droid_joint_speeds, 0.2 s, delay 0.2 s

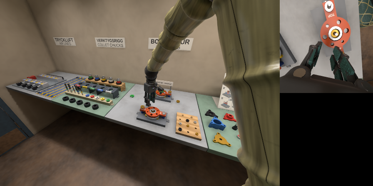R joints 151 -6 8 103 2 -48 155, 728 -104 116, 0 0 -100, -55 83 0, 37. Torso joints 503. Base. Head -2 31. Camera 140 -5 535, 86 -4 -51, -4 -100 0

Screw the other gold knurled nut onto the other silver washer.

[-0.21, 0.54, 0.12, -0.18, -0.69, -0.10, -1.44, 0.63, 0.002, 0.000, 0.000, 0.00, 0.00, 0.00]
